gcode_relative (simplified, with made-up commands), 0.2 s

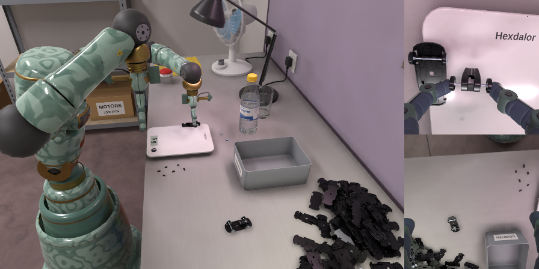R 324 -287 297, 0 0 -100, 0 100 0, 83, tips 0 -50 96, 0 49 97. L 456 56 55, 0 -15 -99, 1 -99 15, 25, tips 0 17 95, 0 -18 96. Camera 381 -849 619, 9 82 -56, 99 -12 -2

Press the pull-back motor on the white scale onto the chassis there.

T1 G91 G1 X-0.1 Y-0.4 Z0.0
T2 G91 G1 X0.5 Y18.2 Z-2.8 A-0.5 B0.2 C0.5 S9.6
